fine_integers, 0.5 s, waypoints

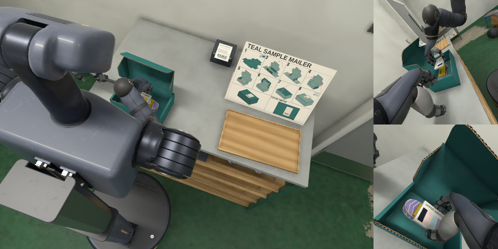R 419 56 928, 0 0 -100, 100 -7 0, 55, tips 15 10 125, 21 79 125, 4 80 126, -13 78 121, -28 76 109. L 398 270 960, 6 -27 -96, -23 93 -28, 60, tips 15 -9 125, 21 -84 125, 4 -84 125, -13 -85 121, -28 -87 109. Base. Camera -129 -268 1856, 46 7 -88, 32 -94 10
41908,5642,92824,22994,21398,-10,5452,1541,998,12457,2128,7941,12544,403,7958,12563,-1292,7834,12117,-2764,7560,10935,39788,27041,95966,-3641,30573,-4298,6027,1520,-899,12468,2119,-8418,12490,351,-8433,12530,-1250,-8536,12144,-2782,-8737,10925,0,0,0

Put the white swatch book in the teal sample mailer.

44157,5618,88652,22994,21398,-18,3965,1504,3400,12105,2128,6641,12344,457,7138,12414,-1192,7634,12217,-2762,7546,10935,39820,27071,95978,-3644,30573,-4299,6033,1547,-949,12461,2120,-8404,12490,353,-8448,12531,-1249,-8551,12146,-2749,-8723,10919,-3,-3,1
